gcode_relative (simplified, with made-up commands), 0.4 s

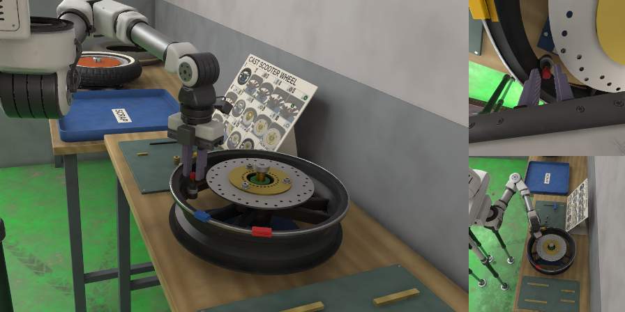R 535 23 117, 0 0 -100, 61 -79 0, 22. Base. Camera 249 -801 541, 38 83 -40, 92 -38 8

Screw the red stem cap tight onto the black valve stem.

G91 G1 X-0.3 Y0.1 Z0.0 A0.0 B0.0 C30.2 S0.0
